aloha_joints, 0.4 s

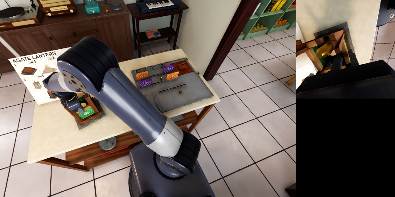R joints -43 50 72 -1 59 120, 447 362 130, 0 -1 -100, -97 -25 0, 24. Torso joints 535. Base. Camera 7 132 757, 52 -18 -84, -33 -94 0
[-0.757, 0.873, 1.252, -0.013, 1.022, 2.086, 0.22, 0.535, 0.000, 0.000, 0.000]

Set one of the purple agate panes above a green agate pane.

[-0.756, 0.860, 1.247, -0.013, 1.039, 2.085, 0.25, 0.535, 0.000, 0.000, 0.000]
